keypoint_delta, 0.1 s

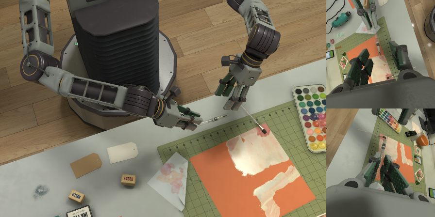R 92 1387 704, 74 67 7, 31 -25 -92, 11. L 202 1344 763, -38 85 -38, -33 26 91, 56. Camera 1551, 0 88 48, 100 0 0

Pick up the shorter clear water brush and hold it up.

R500499502502498495497503515 L486506493501500499500499499
